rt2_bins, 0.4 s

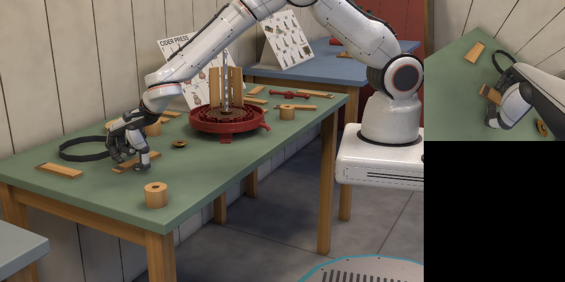R 748 237 758, 3 -2 -100, 93 -36 3, 27, tips 23 33 155, 24 101 156, 8 62 105, -14 57 94, -31 56 84. Base. Camera 92 1375 1302, 32 -88 -34, -95 -32 -3

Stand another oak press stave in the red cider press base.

0 128 128 125 128 128 128 221 128 136 128 129 122 128 128 128 128 128 128 128 128 128 128 128 128 128
